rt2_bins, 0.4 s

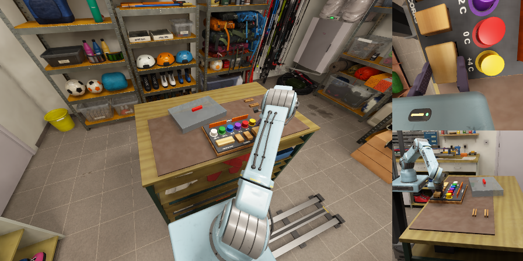R 483 -407 70, 0 50 -87, 100 0 0, 49. Base. Camera 16 156 671, 66 -24 -71, -35 -94 0

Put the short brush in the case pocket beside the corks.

0 128 128 121 128 128 128 92 128 128 128
